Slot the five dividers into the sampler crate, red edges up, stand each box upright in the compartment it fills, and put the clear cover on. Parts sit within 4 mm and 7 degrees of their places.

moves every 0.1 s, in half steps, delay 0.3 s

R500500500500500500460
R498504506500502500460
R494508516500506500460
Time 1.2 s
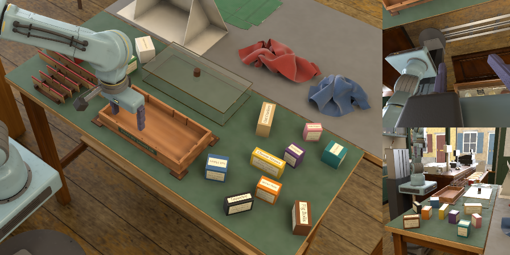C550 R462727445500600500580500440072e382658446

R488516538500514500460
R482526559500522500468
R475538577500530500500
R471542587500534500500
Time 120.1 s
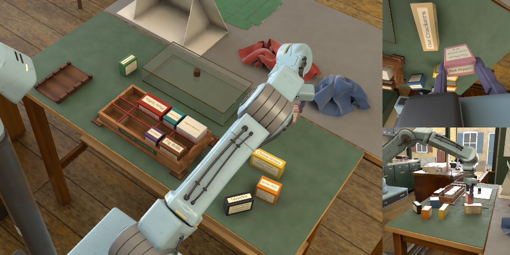C550 R570773492502600500599498486046e543690421

R394502502500518500500
R394502502500518500500
R392502501501518501500
R392502501501518501500e454478510
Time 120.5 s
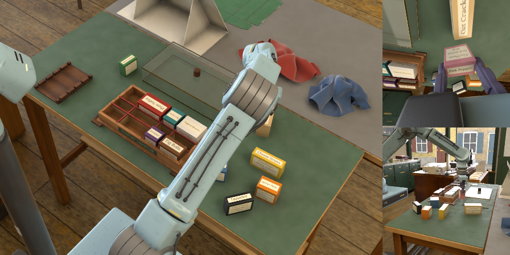C550 R549773492501600500596499474046e533682422

R394500499499518501500e454482513
R394502502499518501500e449484516
R394502502500518500500e446486516
R392502501500518500500
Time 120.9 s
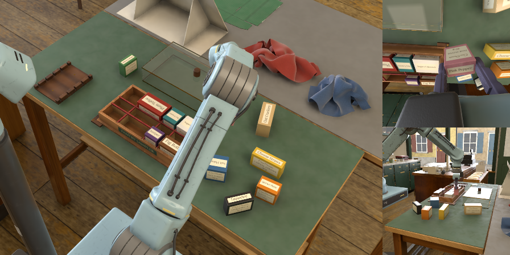C550 R526774493501600500592499460046e522676425

R395502500500518500500
R400504502500518500500
R414506501500514500500
R431510500500512500500
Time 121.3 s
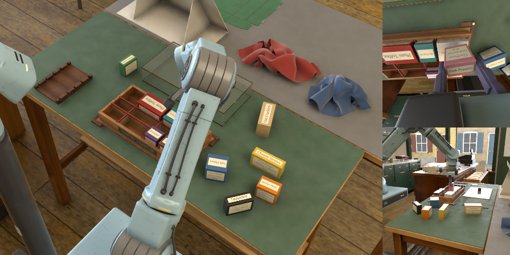C550 R500774493501600500584499446046e510674428

R459514501
R482516500
R494512500
R499504501501500501500
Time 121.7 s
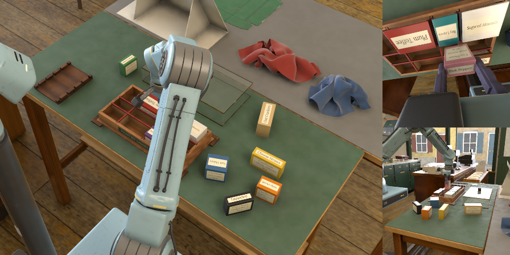C550 R485776493501600500579499439046e501674431

R500500500
hold
hold
hold
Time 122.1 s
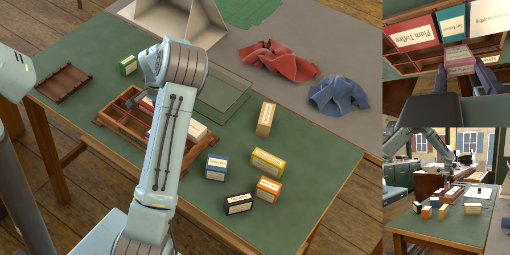C550 R484778493500600500579500439046e501674432

R500510500497502500500
R499520499
R499526499
R501528499
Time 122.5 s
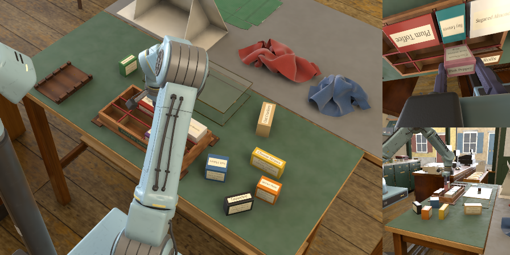C550 R484779493500600500579500439046e501675433

R501530499
R500532500
R500532500
R500534500
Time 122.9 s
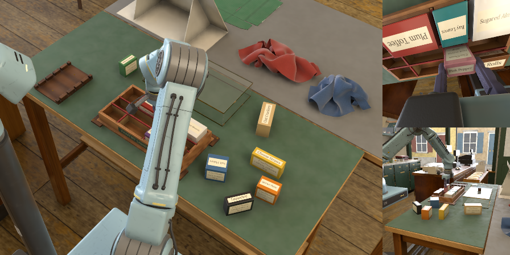C550 R484785493500600499579499438046e501678435

R500532500
R500524500
hold
hold
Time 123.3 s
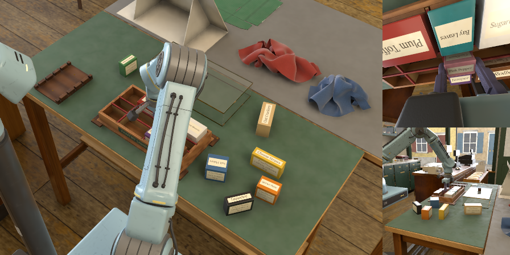C550 R484793493500600499579499438046e501682439

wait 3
R500502500500500500510
R500502500500500500508
hold
hold
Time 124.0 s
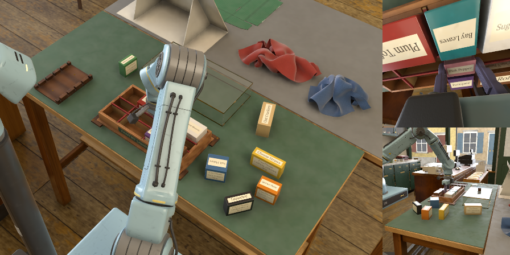C550 R484793492500600499579499438047e501683439

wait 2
R499484501
R499468501500502500500
R507460495500504500500
R518460489500508500500
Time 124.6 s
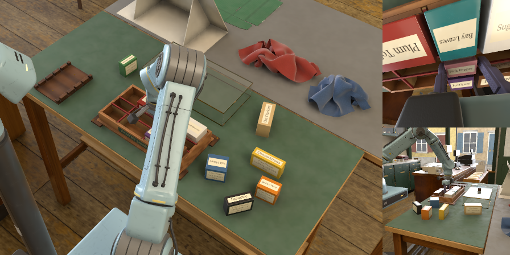C550 R484793492500600499579499438055e500682439

R540470476500518500500e524474470
R557482465500528500500
R570494458500534500500
R572498455500536500500
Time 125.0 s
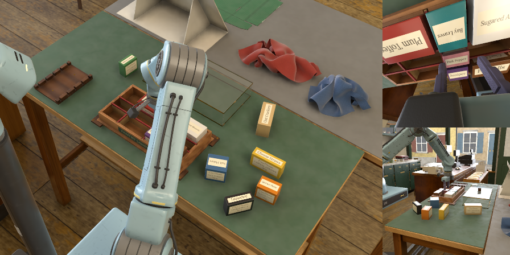C550 R488784490500600499574499432055e503676433

R577502453500536500500
R575502455500536500500
R575500455500536500500
R575500455500536500500
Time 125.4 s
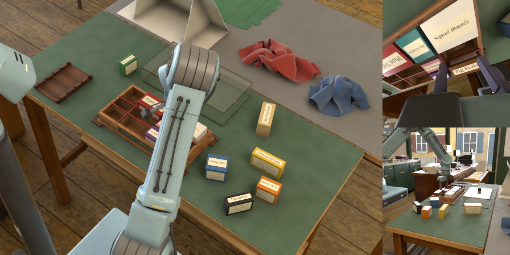C550 R502784482500600500556500417055e509671426

R574502456500536500500
R574500456500536500500
R574500453500536500500e537494471
R574502453499536499500
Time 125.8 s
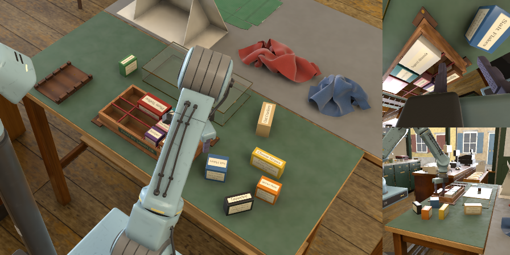C550 R518784472500600500531500405055e515668420

R575500455500536500500
R574500456500536500500
R577500453500536500500
R577500453500536500500
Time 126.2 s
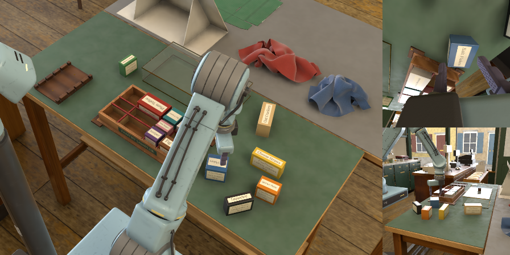C550 R537784461500600500501500400055e522667414

R571500456500534500500
R567502461500532500500
R556502467500528500500
R542500473500520500500
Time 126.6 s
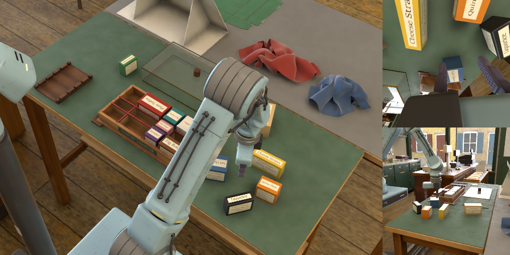C550 R551784452500600500477500403055e529667408

R529500483499514499500
R518500489499508499500
R507500495500504500500
hold
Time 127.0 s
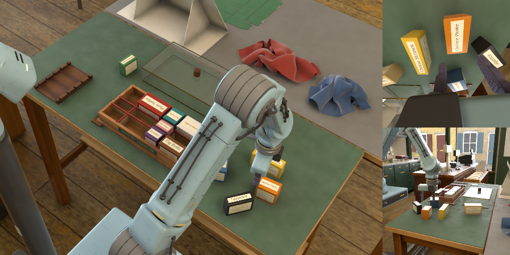C550 R562784445500600500460500409055e532668405

hold
hold
hold
hold
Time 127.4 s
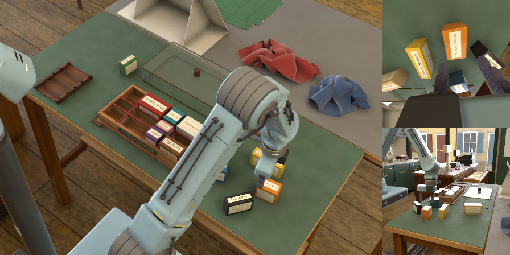C550 R564784444500600500457500410055e533668405

R507506498500502500500
R514512496500504500500
R522524493500506500500
R524532492500508500500
R517536493
R507534495
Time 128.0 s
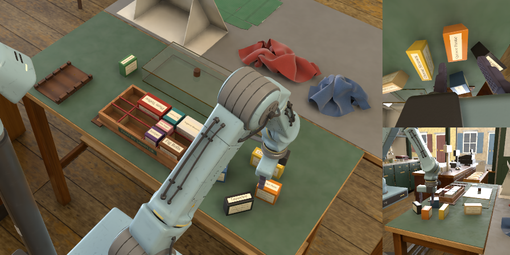C550 R566786444500600500455500411055e535670406

R500528497e514516505
R497520497500500500460e511510502
R498510496500500500460
R498502496500500500460
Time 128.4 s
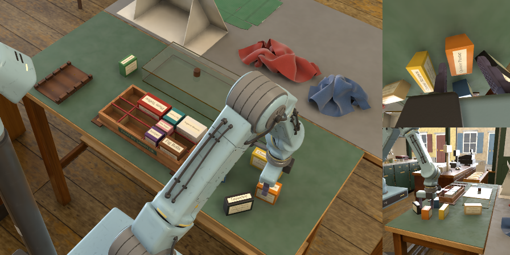C550 R568794442500600500453500412055e539674408

R498500496500500500460
R499500499500500500490
R500500500500500500490
R500500500500500500490
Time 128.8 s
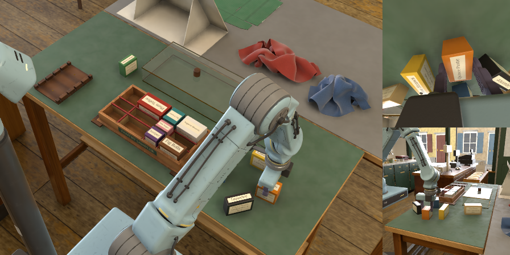C550 R568795441500600500453500412042e540675408

hold
hold
hold
hold
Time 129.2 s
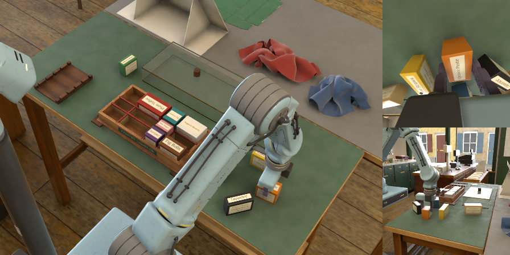C550 R568795441500600500453500412041e540675408

R500486500
R500468500
R500440500
R499420501
R485416505
R468428512500502500500
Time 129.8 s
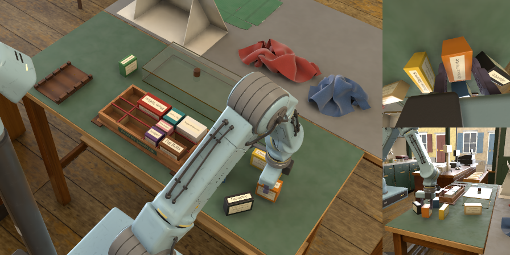C550 R568788441500600500453500412041e537671405

R441452525500506500500
R418474532500508500500
R407490535500508500500
R404498535500508500500e454488518
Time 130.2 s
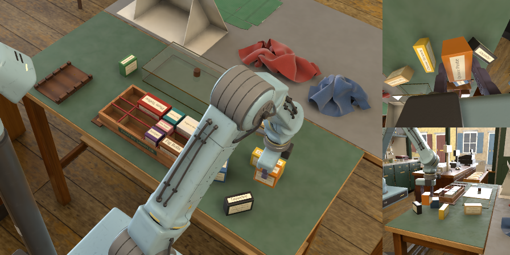C550 R559773445500600500450500413041e527662401

R404502535500508500500e457492518
R404502535500508500500
R404500535500508500500
R408500534499508501500
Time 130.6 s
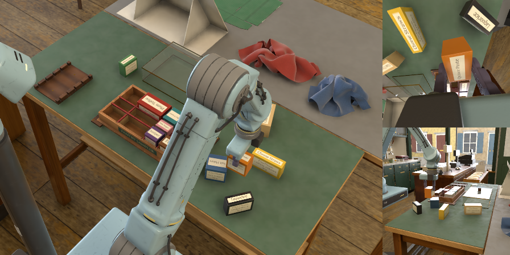C550 R538772453501600500445500417041e516659405

R424500529501506501500
R436500524501506501500
R457500515
R475500510500502500500
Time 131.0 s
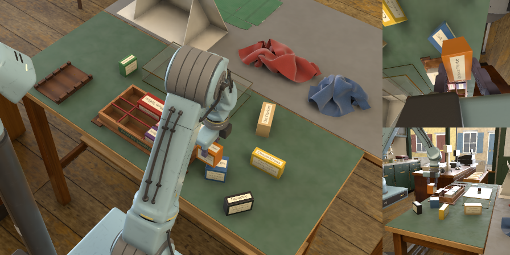C550 R519772460500600500440500420041e505658409

R488500505
hold
hold
hold
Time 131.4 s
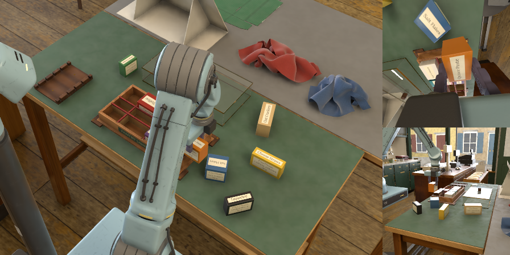C550 R514772461500600500439500421041e502658411

B500502500
B500510500
B501521500
B501532500
B500541500
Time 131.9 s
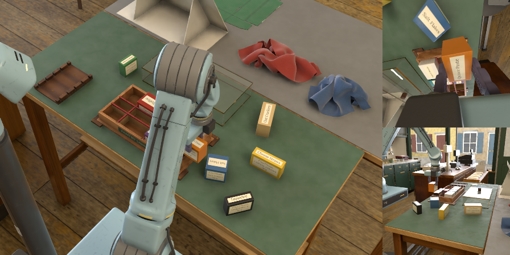C550 R513772462500600500439500421041e501658412

B500549499
B501555499
B501560499
B501563500
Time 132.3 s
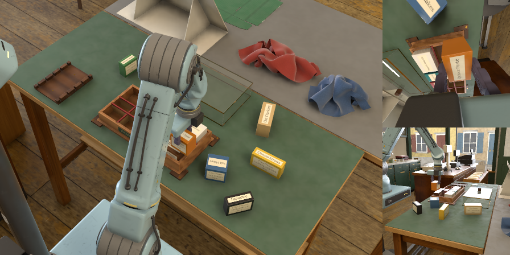C550 R502772471500600500439500421041e487658422

B501564500
B500563500
B500560499
B501555499
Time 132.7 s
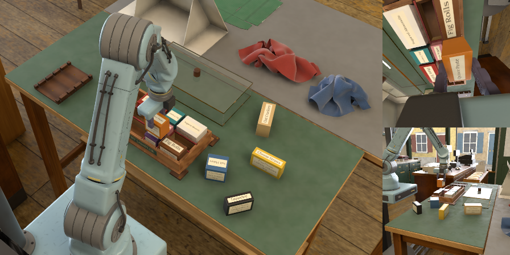C550 R478772490500600500439500421041e466658439

B501548500
B500541500
B500532500
B500522500
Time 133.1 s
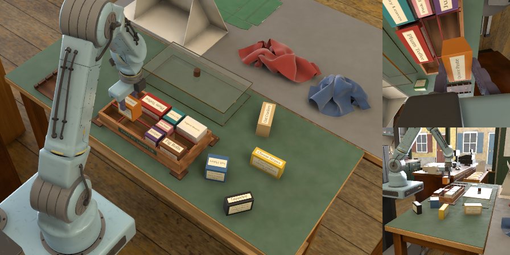C550 R459773504500600500439500421041e446658454

B500511500
hold
hold
hold
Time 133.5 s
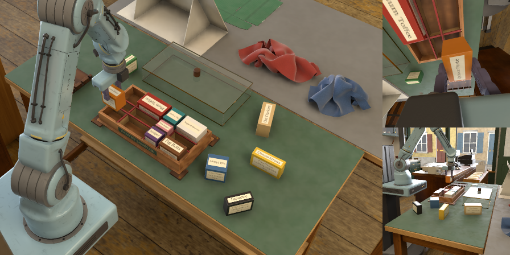C550 R451772510500600500438500421041e438658460

hold
hold
R500502500
R500510500
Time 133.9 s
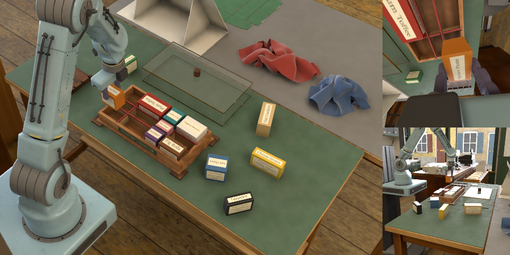C550 R451772510500600500438500421041e438658460

R500520500
R500522500
R500518500
R499510499
hold
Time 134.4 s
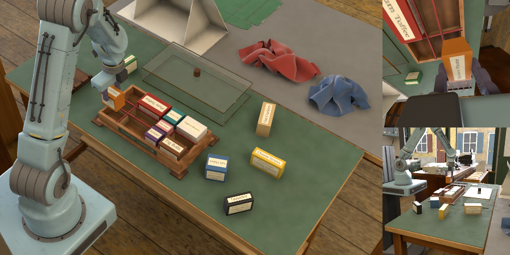C550 R451776510500600500438500421041e439659462

R500500500
hold
hold
hold
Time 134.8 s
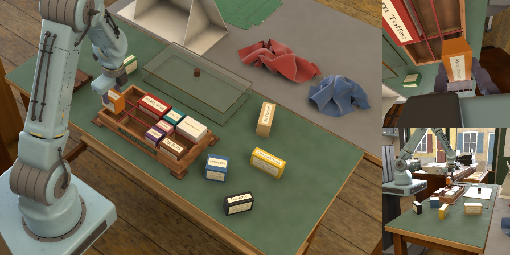C550 R451777510500600500439500421041e439660463

R500510500
R500520500499498501500
R501526501
R501528501
R500530500
R500530500
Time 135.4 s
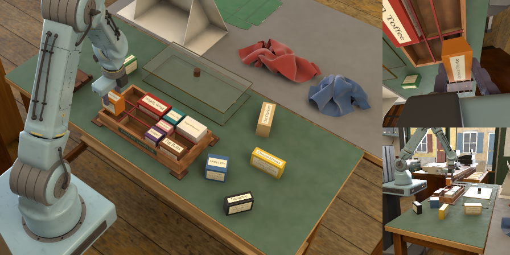C550 R451780510500600499439499421041e440662466

R500534500
R500538500
R500532500
R499522499
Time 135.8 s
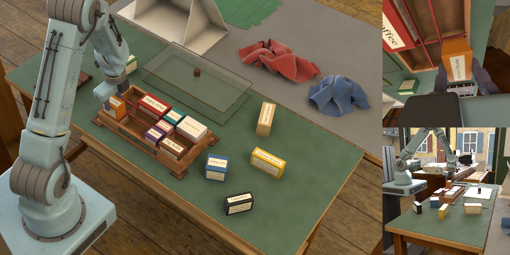C550 R451787510500600500439499421041e441666471

R499512499
hold
hold
hold
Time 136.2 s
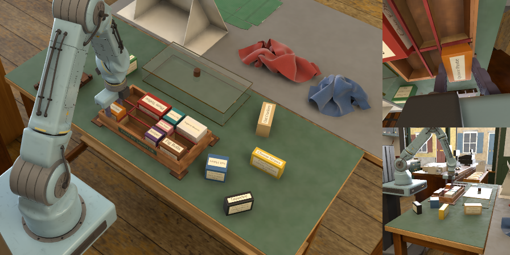C550 R451793510500600499439499421041e442669474

hold
R500502500500500500510
R500502500500500500508
hold
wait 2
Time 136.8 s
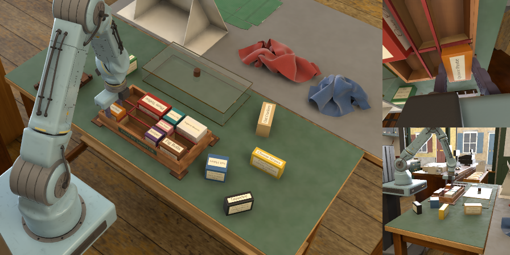C550 R451793510500600499439500421043e442669474

hold
R501484501
R506468502
R515456498
R532456491
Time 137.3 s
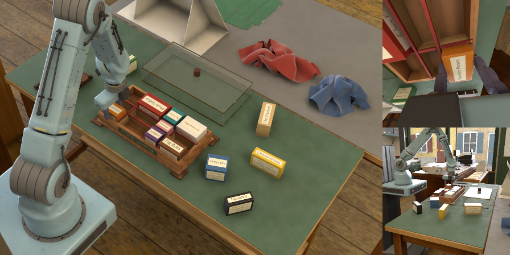C550 R451792510500600499439499421049e442669474

R562468478500498500500
R589486469500498500507e555496466
R600498466e565504469
R601500464500498500500
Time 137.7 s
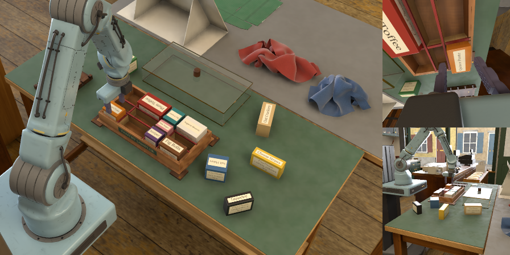C550 R458784508500600500440500420049e445664466

R601500464
R600502466
R603502466
R601502464500498500500
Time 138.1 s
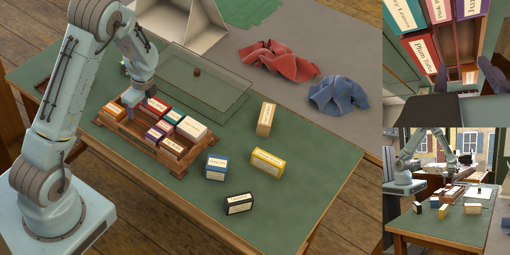C550 R478783502500600500441499419056e458665460

R599502464
R600500466
R601502464e555524468
R599502467500498500500e555526468
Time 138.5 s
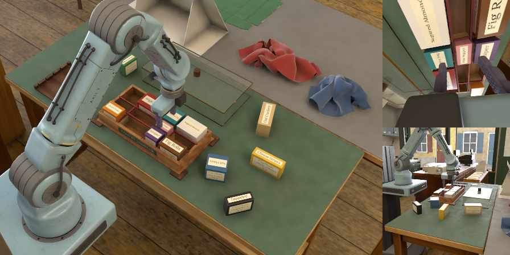C550 R502784493499600500442499419056e470668454

R600502466e552530471
R600500466500498497500e548532473
R600500466e547534475
R601500464
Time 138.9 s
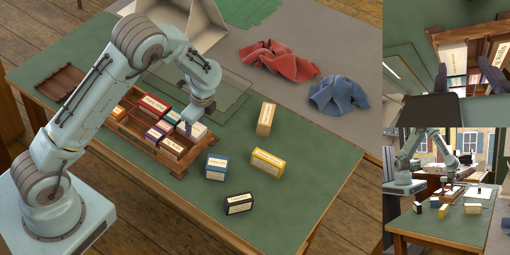C550 R524784486499600500443499418056e482674447

R601502464500498500500
R597502466
R585502471
R572502476
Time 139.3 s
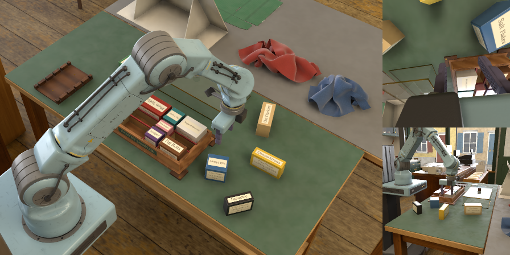C550 R544784479500600499443499418056e493683442

R550500483
R531500490
R512500495
hold
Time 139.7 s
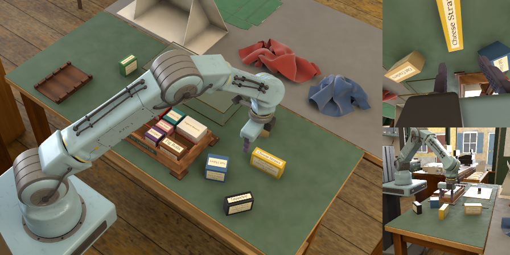C550 R561784473500600499444499417056e500692440

hold
R500500500
hold
hold
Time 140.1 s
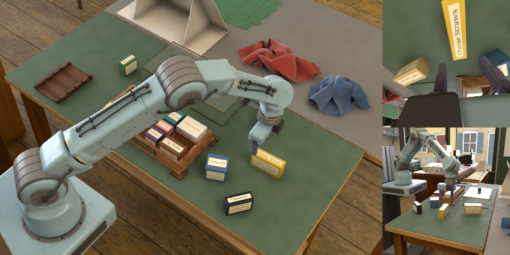C550 R564784472500600499444500417056e501693439

R494500492500494500489
R488500481500488500500
R477500463500478500500
R466500451500470500500
R458500439500466500500
R457500435500462500500e485458441
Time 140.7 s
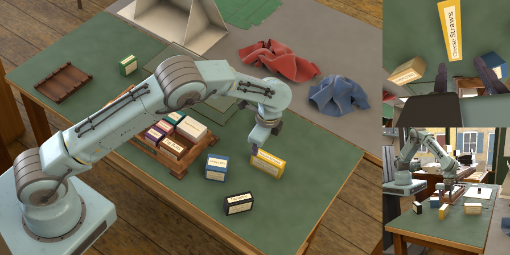C550 R561785468500600499452500412045e500689436

R455500433501462501500
R456498432501462501500
R457498435500462500500
R457500435500462500500
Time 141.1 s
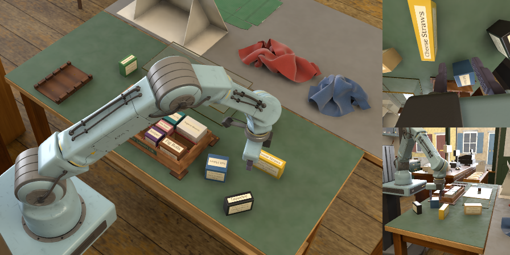C550 R552785454500600500478500403045e497680424

R457502435500462500500
R459500437500464500500
R464500447499470501500
R471500458499476501500
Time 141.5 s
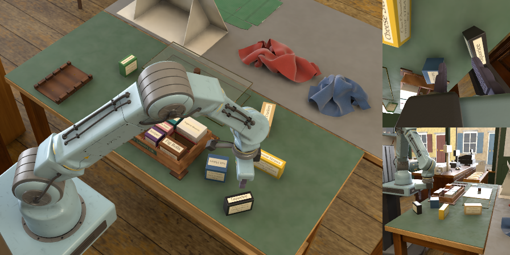C550 R542785439500600501507501400045e492674413

R480500471500484500500
R489500482500490500500
R495500493
hold
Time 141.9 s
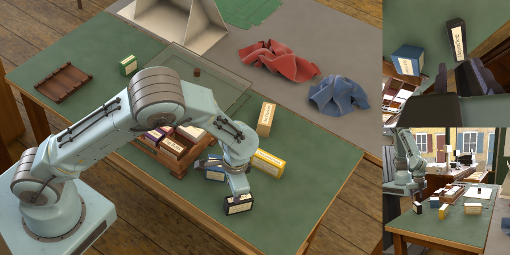C550 R536784430500600501525501403045e489670406

hold
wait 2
R510506501
R521514503
R530526505
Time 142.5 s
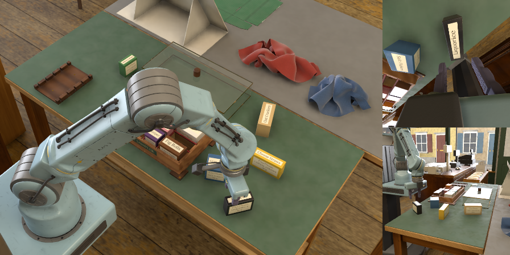C550 R535784429500600500527500404045e489670405

R530534505499502499500
R520532502
R508522500e514518496
R502510494
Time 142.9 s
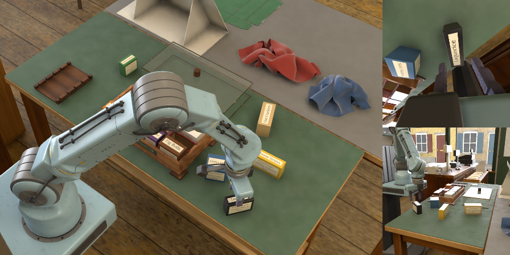C550 R540789429500600500527500404045e494675407

R501504493
R501500496
hold
hold
